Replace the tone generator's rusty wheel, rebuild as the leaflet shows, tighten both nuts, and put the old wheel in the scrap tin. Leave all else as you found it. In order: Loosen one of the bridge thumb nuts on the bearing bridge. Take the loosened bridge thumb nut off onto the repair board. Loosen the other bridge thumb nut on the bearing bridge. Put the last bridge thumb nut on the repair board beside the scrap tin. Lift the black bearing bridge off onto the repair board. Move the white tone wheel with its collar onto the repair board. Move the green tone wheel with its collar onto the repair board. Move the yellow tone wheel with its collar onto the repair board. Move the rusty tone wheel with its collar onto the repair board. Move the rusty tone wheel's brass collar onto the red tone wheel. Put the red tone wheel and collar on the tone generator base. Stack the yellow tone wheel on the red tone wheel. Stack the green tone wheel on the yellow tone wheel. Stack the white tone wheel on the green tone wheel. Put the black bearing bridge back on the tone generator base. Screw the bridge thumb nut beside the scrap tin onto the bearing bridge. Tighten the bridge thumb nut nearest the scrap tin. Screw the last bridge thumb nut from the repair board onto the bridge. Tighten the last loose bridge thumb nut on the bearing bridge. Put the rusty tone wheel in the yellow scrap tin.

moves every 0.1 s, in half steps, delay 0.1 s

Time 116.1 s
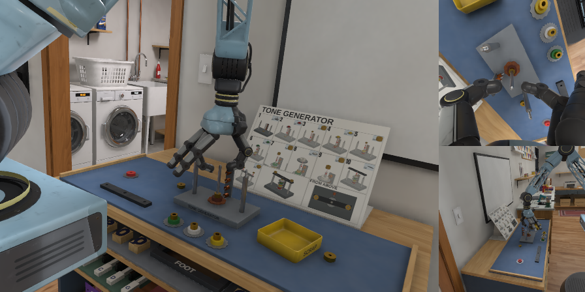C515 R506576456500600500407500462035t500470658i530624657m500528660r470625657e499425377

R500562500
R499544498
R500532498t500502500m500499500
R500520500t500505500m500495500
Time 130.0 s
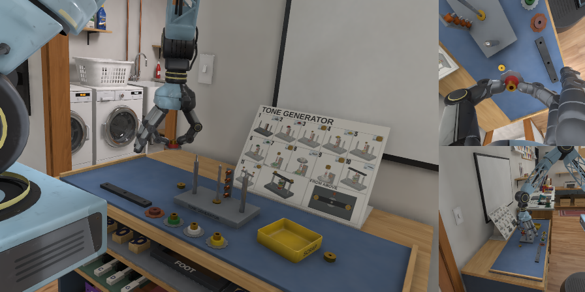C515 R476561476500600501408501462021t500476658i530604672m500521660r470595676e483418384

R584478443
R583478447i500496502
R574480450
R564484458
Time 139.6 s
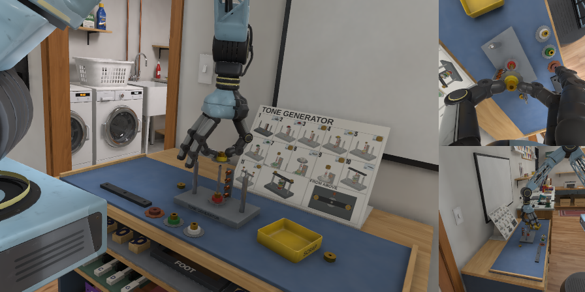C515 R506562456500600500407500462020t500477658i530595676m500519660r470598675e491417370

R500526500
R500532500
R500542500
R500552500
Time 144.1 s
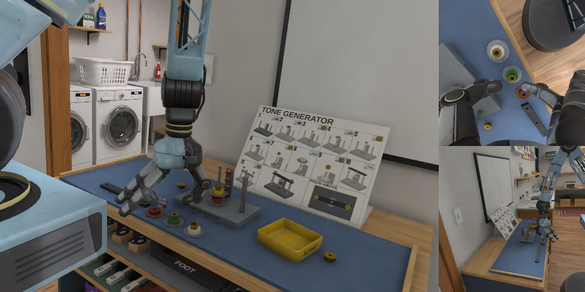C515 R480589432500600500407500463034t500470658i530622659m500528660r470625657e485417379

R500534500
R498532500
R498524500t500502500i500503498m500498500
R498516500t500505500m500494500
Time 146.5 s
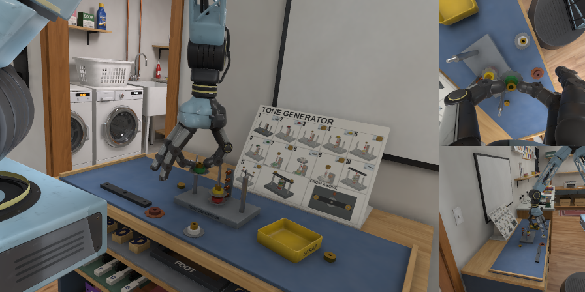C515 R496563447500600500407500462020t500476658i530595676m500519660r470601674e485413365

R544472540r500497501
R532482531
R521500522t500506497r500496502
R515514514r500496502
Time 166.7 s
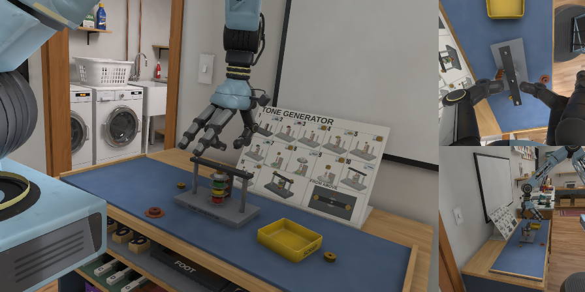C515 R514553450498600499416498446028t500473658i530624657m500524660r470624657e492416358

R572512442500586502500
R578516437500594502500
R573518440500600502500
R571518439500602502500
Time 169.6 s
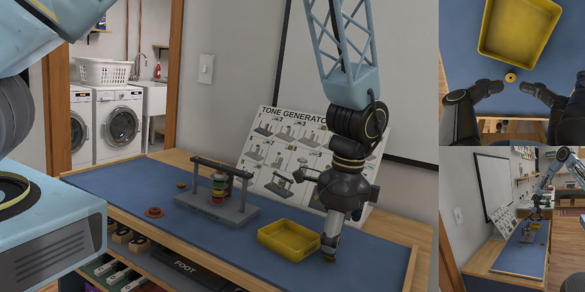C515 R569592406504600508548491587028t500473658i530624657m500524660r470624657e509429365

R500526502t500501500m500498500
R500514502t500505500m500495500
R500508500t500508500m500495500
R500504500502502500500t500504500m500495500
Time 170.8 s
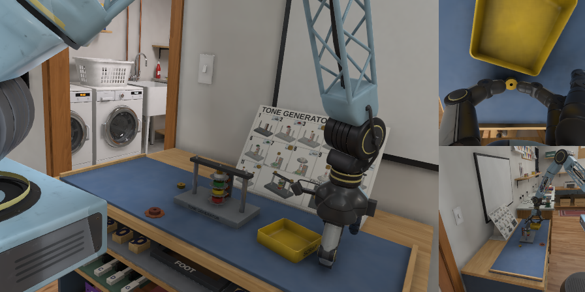C515 R569597406504600508549491587018t500477658i530617664m500518660r470617664e510431365

R498450501t500506498i500494504m500491496r500494504
R497430503500496500500t500507497i500493505m500490495
R492412508500470500500i500492505m500489495r500493504
R482406514500440500500t500507496m500488494r500492505
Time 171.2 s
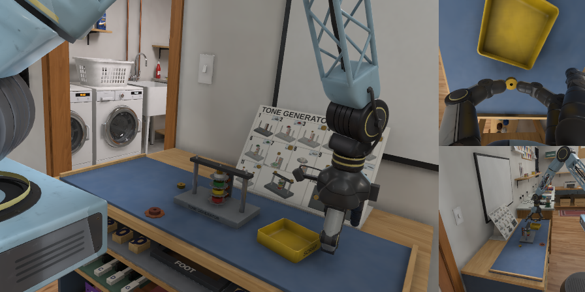C515 R568584406504600508545491589018t500478658i530608670m500519660r470610668e503423361

R472416522500416500500t500508496i500495502r500492505
R466434531500402502500i500495503m500487493r500492504
R460452537500396502500i500494503
R456464543500394502500i500494503r500495502e506500468
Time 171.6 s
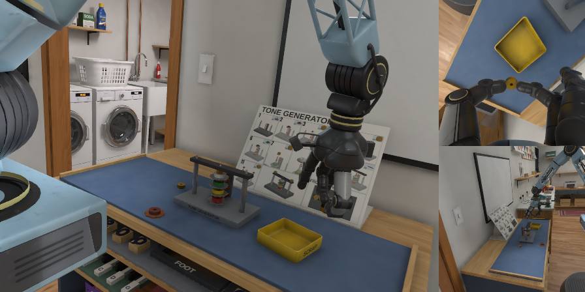C515 R561567412499600509482491598018t500478658i530601673m500519661r470600674e497418352

R452474544500392502500r500496502e515506475
R452482544500392502500e516510483
R450486543500394502500i500498501e519514490
R450488545500394502500e520516493
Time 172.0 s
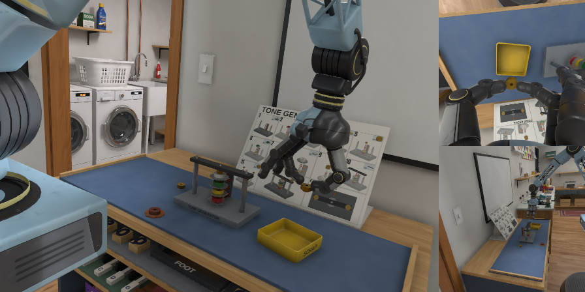C515 R551562421493600505416491553018t500478658i530596676m500519661r470595676e500420348

R450490545500394502500e523516498
R449488547500394500500e522516501
R445488548500394500500
R442486550500394502500
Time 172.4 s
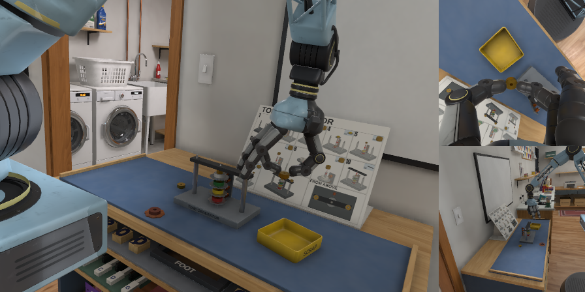C515 R539559431492600498404492475018t500478658i530595676m500519661r470595676e504423348

R442486551498400501500
R442486550500410500500
R451488541500432500500
R464492530500458502500
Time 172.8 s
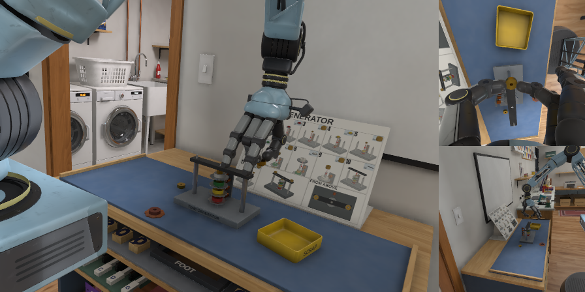C515 R527556441495600493445491417018t500478658i530595676m500519660r470595676e507426352

R479496519500480502500
R489496512
R495498505
hold
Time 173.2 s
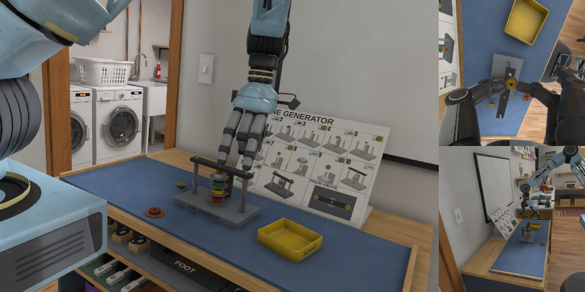C515 R523555445496600491457491410018t500478658i530595676m500519660r470595676e508426353

R500500500
hold
hold
R500508498500494500500
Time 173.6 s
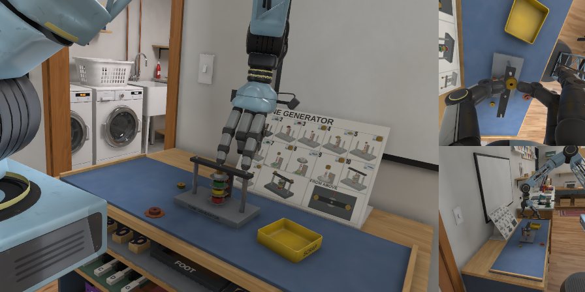C515 R523555445496600492457491410018t500478658i530595676m500519660r470595676e508426353

R499516498500488500500
R499526498500488500500
R500532498500490500500
R500530498500494500500
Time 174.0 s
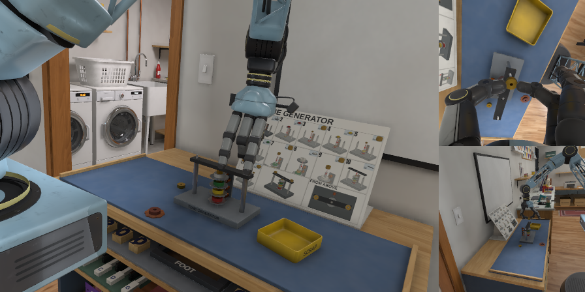C515 R522559445496600491464491407018t500478658i530595676m500519661r470595676e511429354

R500522500
R498514500
R498510500
hold
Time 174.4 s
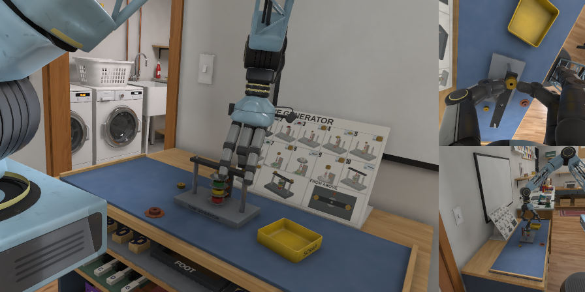C515 R523564445497600491465491407017t500478658i530595676m500519661r470595676e512430355

hold
R498504500500522500500
R498504500500550500500
R498504500500576500500
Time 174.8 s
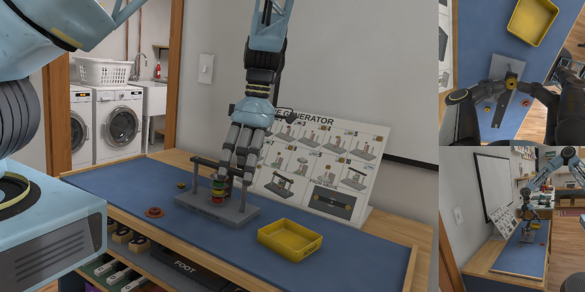C515 R523564445496600492454491411017t500478658i530595676m500519661r470595676e510429356

R498504500500596500500
R498504500500604500500
R498504500500606500500
R499504498500606500500
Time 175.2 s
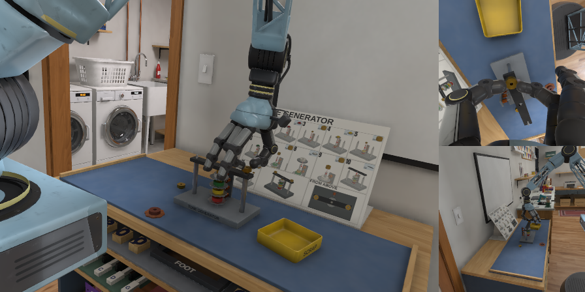C515 R523564445492600497408491463017t500478658i530595676m500519660r470595676e503423359

R498502500500602500500
R498502500500600500500
R498502500500602500500
R498502500500600500500
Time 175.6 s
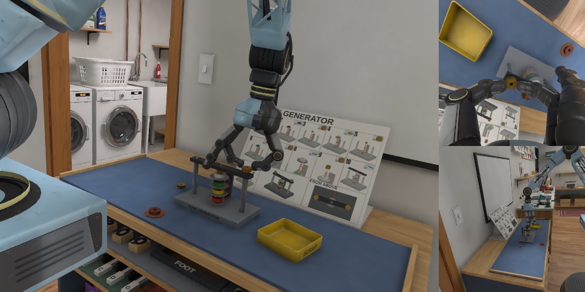C515 R523564445492600504408491538017t500478658i530595676m500518660r470595676e493417364

R498502500502596500500
R498502500502594500500
R498502500500592500500
R498502500500590500500
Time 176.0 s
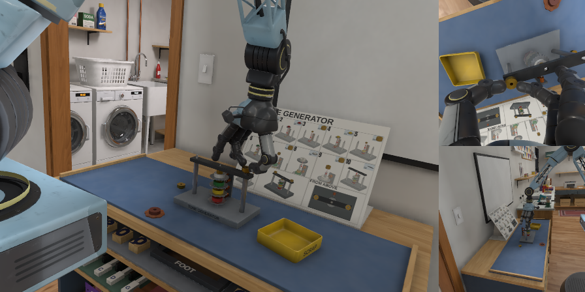C515 R523564445496600509457491590017t500478658i530595676m500518660r470595676e483413369

R498500501500588500500e466490522
R498500501500586500500
R498500501502586500500
R500500502502584500500
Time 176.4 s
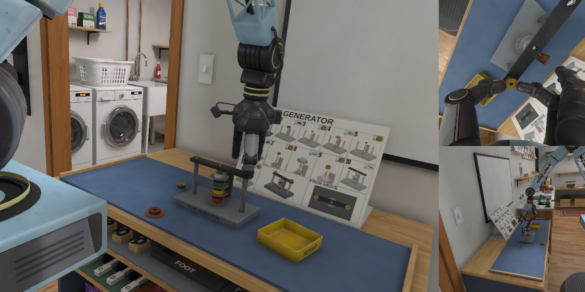C515 R523564445502600509522491597017t500478658i530595676m500518660r470595676e476411374

R500500502500582500500
R500500502500582500500
R500500502500582500500
R500500502500582500500
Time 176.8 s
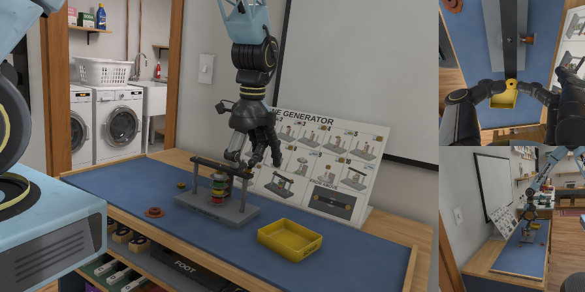C515 R523564445506600506575491566017t500478658i530595676m500518661r470595676e469410380

R500500502500584498500
R500500502500584498500
R500500502502584500500
R501500502502586500500
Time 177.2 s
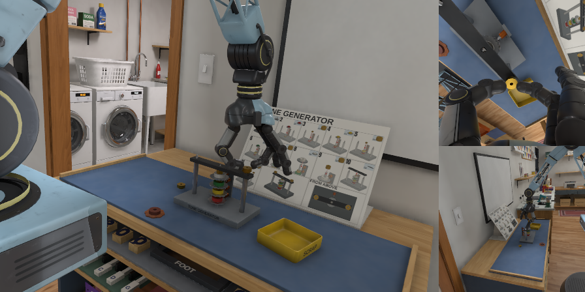C515 R523564445509600501599491509017t500478658i530595676m500519661r470595676e463410387

R501498502500590498500
R501498502499590498500
R501498502500590500500
R502498500500592500500
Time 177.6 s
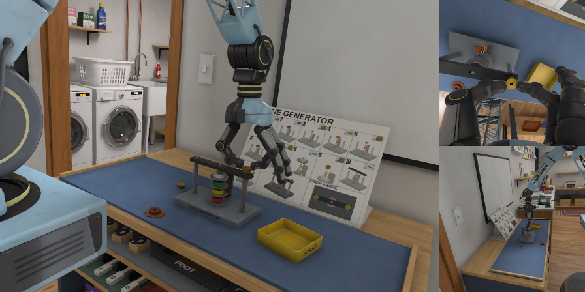C515 R523564445507600495583491445017t500478658i530595676m500518661r470595676e458412394

R502498500500594500500
R502498500500596498500
R502498500500598498500e487512528
R502498500500600500500
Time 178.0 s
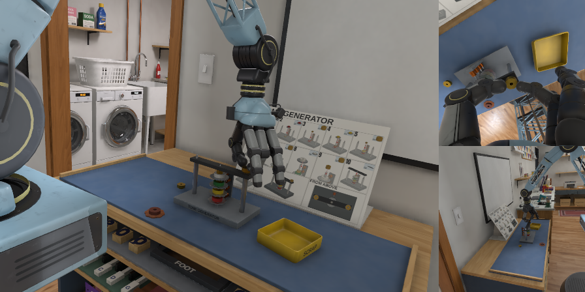C515 R523564445502600492526491404017t500478658i530595676m500518661r470595676e455415401

R502498500500602500500
R502498500500604500500
R502498500500594500500
R502498500500574500500
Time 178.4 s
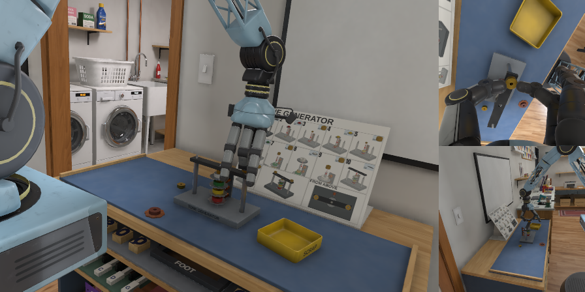C515 R523564445496600493452491413017t500478658i530595676m500518661r470595676e452417406

R502498500500550500500t500504498m500492496
R500498500500526500500t500501500m500499500
Rt500499500m500501500
hold
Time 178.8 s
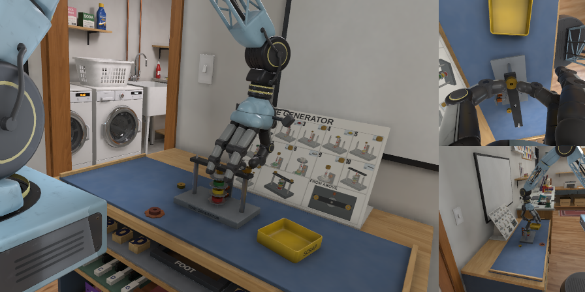C515 R523564445494600494427491433017t500478658i530595676m500518661r470595676e451418408

Rt500498500m500502500
Rt500496500i500512494m500504500r500512494
Rt500496500i500518490m500505499r500517491
Ri500522486r500520487
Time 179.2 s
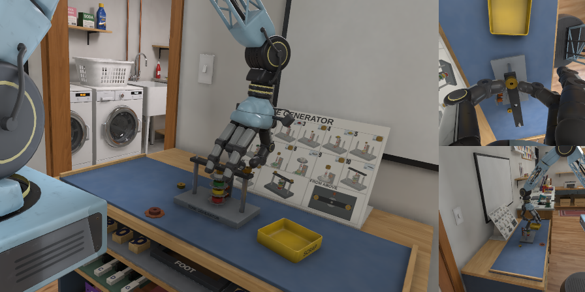C515 R523564445494600494427491432024t500475658i530605671m500522661r470605671e451418408

Rt500499500r500515490
R500500498500490500500i500511491r500512490
R500500498500468500500i500507494r500508493
R500500500498442500500
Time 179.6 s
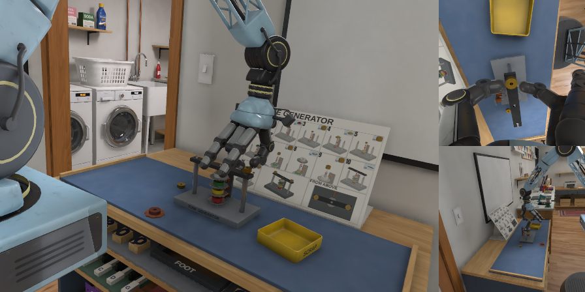C515 R523564445494600494435491425027t500474658i530622659m500524660r470621659e451418407

R500500500498416500500r500503498
R500500500498400500500i500501499
R500500500500398500500e518486469
R500500500500398500500
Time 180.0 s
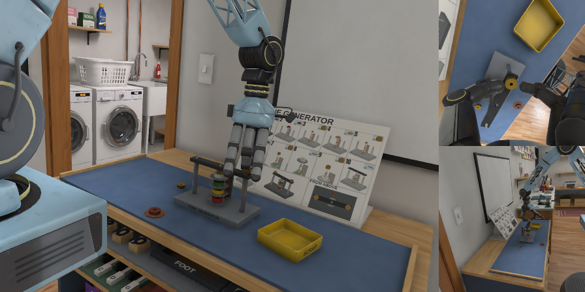C515 R523564445500600491500491400027t500474658i530624657m500524660r470625657e454416403

R502500500500400500500
R500498500498402500500
R498498500499404498500
R498500500500406498500
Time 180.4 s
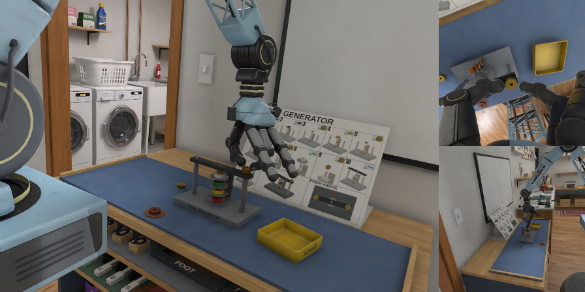C515 R523564445507599493569490428027t500474658i530624657m500524660r470625657e457413396

R500500500500408500500
R500500498500412500500
R500500500500414500500
R500498500500416500500
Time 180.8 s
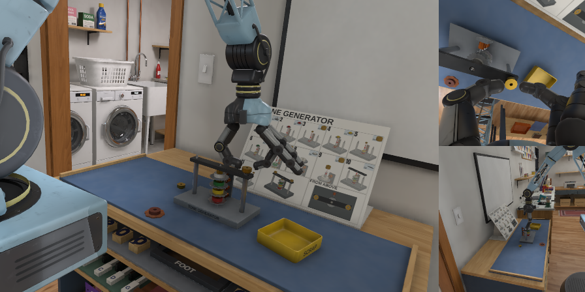C515 R523564445511599499599489488027t500474658i530624657m500524660r470625657e461411389

R500500500500418500500
R500500500500418500500
R500500498500420500500e532496463
R500500498500422500500
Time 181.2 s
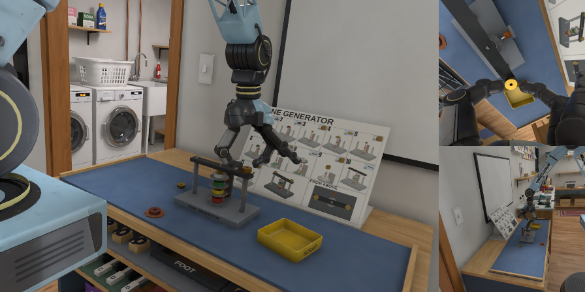C515 R523564445510599505586489549027t500474658i530624657m500524660r470625657e466410382

R500500498500422500500
R500500500502422500500
R500500500502422500500
R502500499500422500500
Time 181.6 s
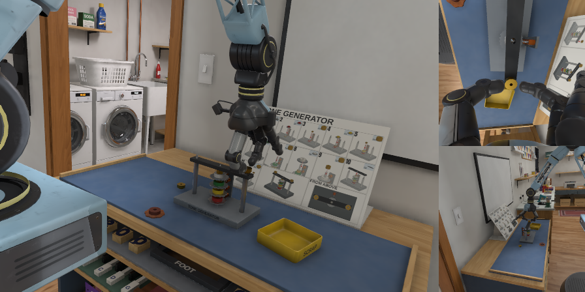C515 R523564445505599510543488590027t500474658i530624657m500524660r470625657e473410375

R500500500500420502500
R500502500500418502500
R500502498500418500500
R500500500500416500500
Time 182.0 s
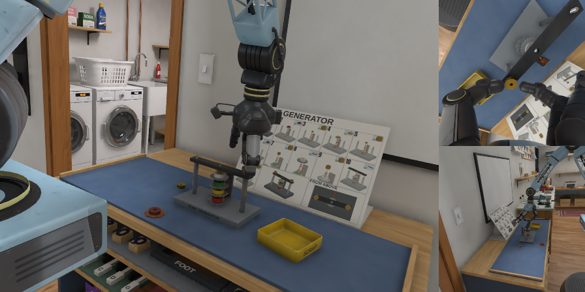C515 R523564445499599511482489598027t500474658i530624657m500524660r470624657e482412369

R500500500500414502500e553522468
R502500500500412502500
R502502500500408502500
R500500502500404502500
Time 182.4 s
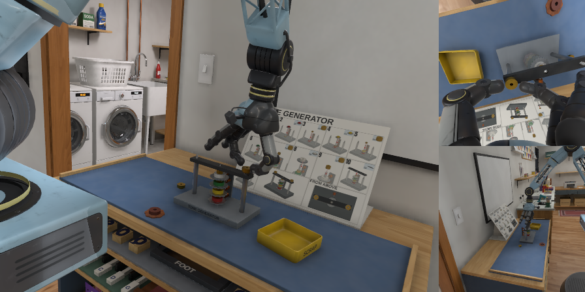C515 R523564445491599507424489564027t500474658i530624657m500524660r470624657e493417363

R500502500500402502500
R500502500500400502500
R498502500500398502500
R500500502500396500500
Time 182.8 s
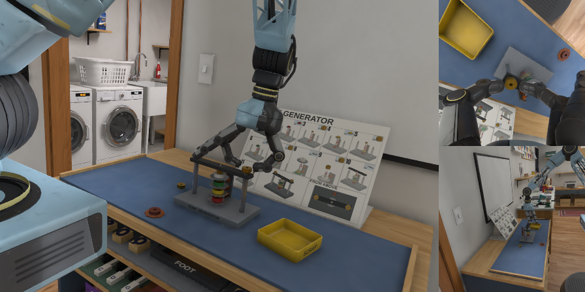C515 R522564445488599499401488493027t500474658i530624657m500524660r470624657e503424359

R500500500500396500500
R500500500498396500500
R500502502498394501500e539534493
R500502502498406501500t500504500m500497500
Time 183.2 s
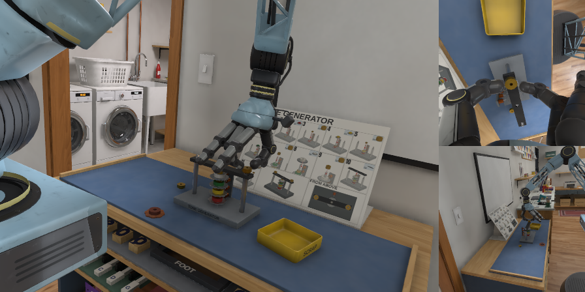C515 R522564445492599490438487423027t500474658i530624657m500524660r470624657e512430357

R500500500498428500500t500505500m500495500
R498498500500456500500m500495500
R498500500500484500500t500504500m500495500
Rt500498500m500495500
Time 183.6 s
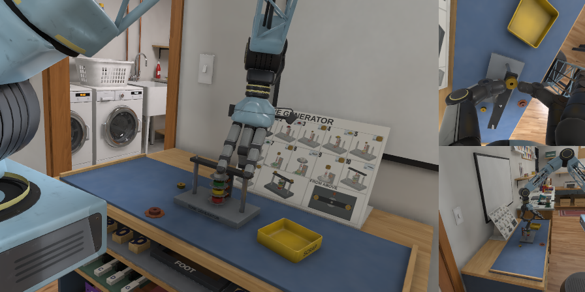C515 R523564445496599488470487406018t500478658i530624657m500519660r470624657e515433356

Rt500499499m500499499
Rt500502498i500497502m500495497r500498501
Rt500505497i500493506m500492495r500494505
Rt500506497i500492506m500489494r500493506
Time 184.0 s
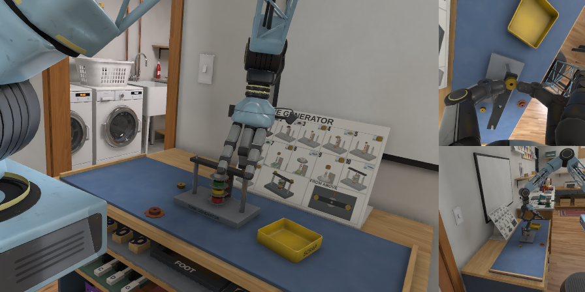C515 R523564445496599488469487406018t500477658i530621660m500518660r470622660e514433356

R500500502500514500500i500492506r500492506
R500500500500536500500t500507497i500492506m500488494r500492506
R500500500500562500500i500492505r500492506
R500500500500588500500i500492505r500492505
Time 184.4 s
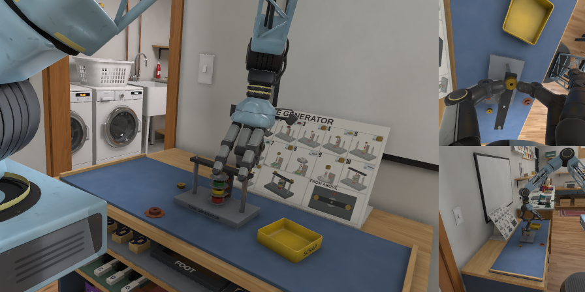C515 R523564445493599489445487417018t500477658i530611667m500518660r470612667e512431357

R500500500500602500500i500492505r500492505e472474505
R500500500500606498500i500492505r500493504
R500500500500606500500i500492504r500492504
R500500500500606500500t500507497i500491504
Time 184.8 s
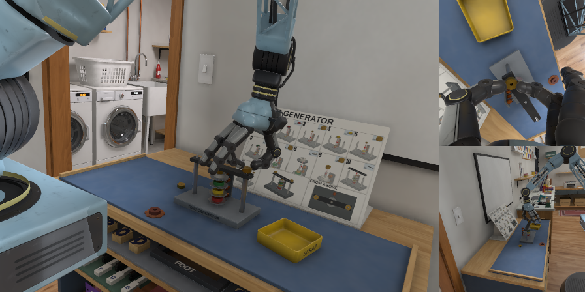C515 R522564445487599498403487482017t500477658i530601673m500518660r470603673e505425359

R500500498500606500500i500493503r500494503
R500500500500602500500r500495502
R498500500500600500500
R498498500500596500500
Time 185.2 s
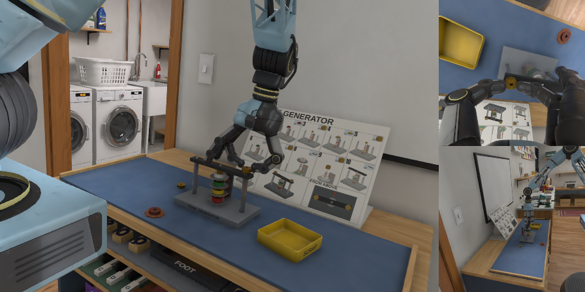C515 R523564445489599507419487557017t500478658i530595676m500518660r470595676e495418362

R498498500500594500500
R498500500502590499500
R498500500500588498500
R498498500500586500500
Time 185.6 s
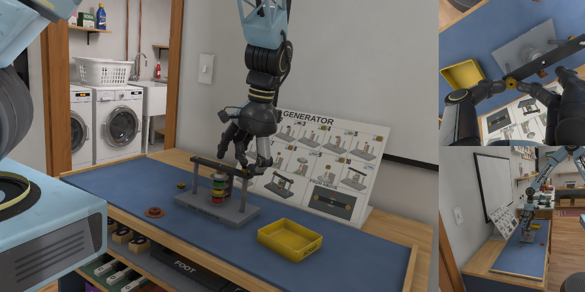C515 R523564445497599513475487596017t500477658i530595676m500518660r470595676e483413367

R500498500500582500500
R500498500500578500500
R500498500500578500500
R498498500500578500500
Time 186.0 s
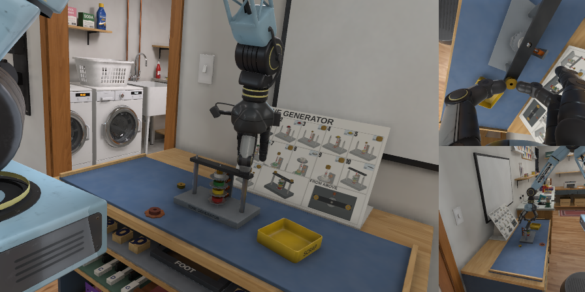C515 R523564445504599512536487592017t500477658i530595676m500518660r470595676e474410373

R500498502500576500500
R500498502500576498500
R500498502500576498500
R500498502500576500500
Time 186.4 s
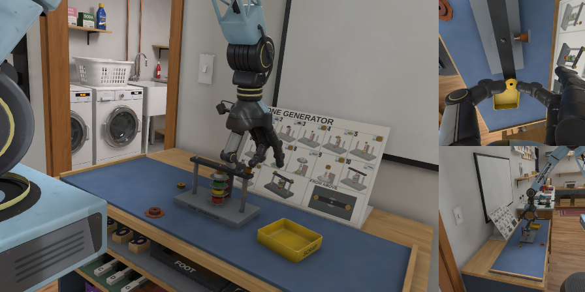C515 R523565445511599508581487557017t500477658i530595676m500518661r470595676e466409381

R500498502500576500500
R500498502500578498500
R500498502500578498500e478504532
R500498502500580500500
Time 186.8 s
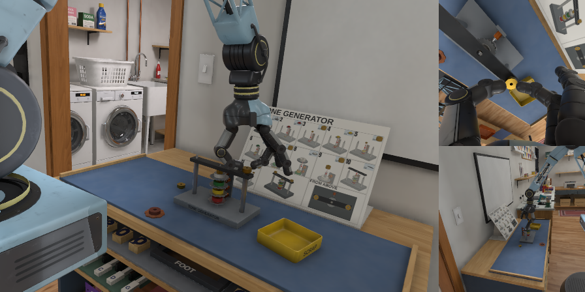C515 R523565445513599501599487501017t500478658i530595676m500518661r470595676e460410388

R500498500500584500500
R500498502500586500500
R500498502500588500500
R502498500500590500500
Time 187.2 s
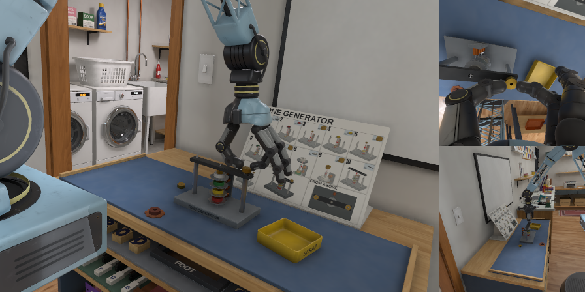C515 R523565445510599493579488440017t500478658i530595676m500518661r470595676e456412396

R502498500498594500500
R502498500500598500500
R502498500500602500500
R502498500500604500500
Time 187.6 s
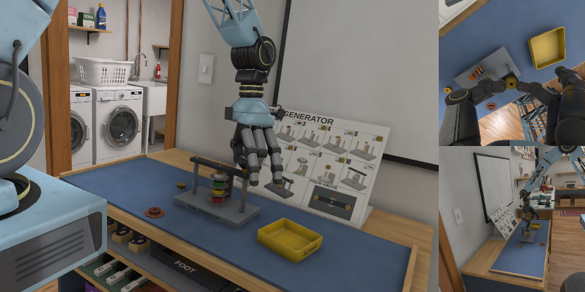C515 R523565444502599488517488402017t500477658i530595676m500518661r470595676e453416404

R502498500500606500500t500509496m500487493
R502498500500608500500e496516524
R502498500500602502500
R502498499500580502500
